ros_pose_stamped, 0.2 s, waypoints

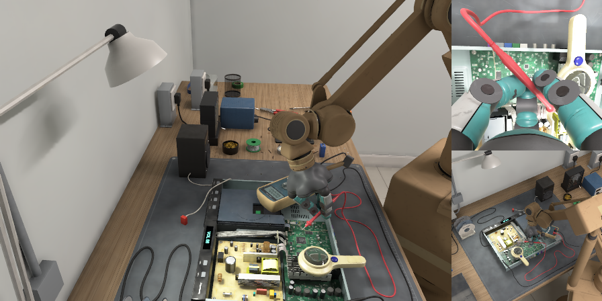R 196 471 908, -41 -16 -90, -33 94 -2, 7, tips 0 -13 118, 16 9 123, -9 5 119. Camera -170 1083 1471, 65 -56 -51, -65 -76 0
pose: {position: {x: 0.1962, y: 0.4706, z: 0.9080}, orientation: {x: 0.162, y: -0.961, z: 0.048, w: 0.219}}
gripper: {position: 0.0067}
thumb: {thumb_x: 0.0000, thumb_y: -0.0126, thumb_z: 0.1176}
index: {index_x: 0.0160, index_y: 0.0093, index_z: 0.1227}
middle: {middle_x: -0.0088, middle_y: 0.0051, middle_z: 0.1194}

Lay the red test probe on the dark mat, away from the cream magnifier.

pose: {position: {x: 0.2029, y: 0.4626, z: 0.9160}, orientation: {x: 0.165, y: -0.963, z: 0.044, w: 0.209}}
gripper: {position: 0.0000}
thumb: {thumb_x: 0.0000, thumb_y: -0.0124, thumb_z: 0.1167}
index: {index_x: 0.0095, index_y: 0.0052, index_z: 0.1191}
middle: {middle_x: -0.0098, middle_y: 0.0061, middle_z: 0.1194}
